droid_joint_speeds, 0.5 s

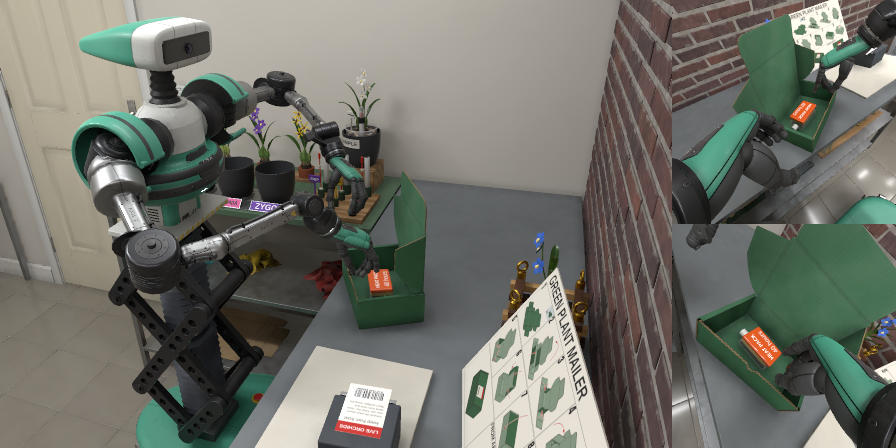R joints 61 41 -68 105 53 -60 22, 506 -48 968, 3 1 -100, 78 63 3, 14, tips 16 44 124, 20 95 127, 4 51 125, -13 55 122, -27 85 109. L joints 82 86 -93 132 73 -35 46, 397 172 1015, -7 -42 -90, -97 23 -3, 51, tips 15 -14 125, 21 -80 126, 4 -80 125, -12 -81 121, -28 -83 110. Torso joints 331. Base. Camera 869 -1102 1650, -32 83 -45, 94 34 -4

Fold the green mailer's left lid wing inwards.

[0.00, 0.00, 0.00, 0.00, 0.00, 0.00, 0.00, 1.00, 0.005, 0.049, -0.024, 0.000, -0.020, 0.005, 0.000, -0.011, -0.005, 0.000, 0.032, 0.001, 0.001, -0.019, 0.000, 0.00, 0.00, 0.00, 0.00, 0.00, 0.00, 0.00, 0.46, 0.000, 0.000, 0.000, 0.000, 0.000, 0.000, 0.000, 0.000, 0.000, 0.000, 0.000, 0.000, 0.000, 0.000, 0.000, 0.000, 0.000, 0.000, 0.000]
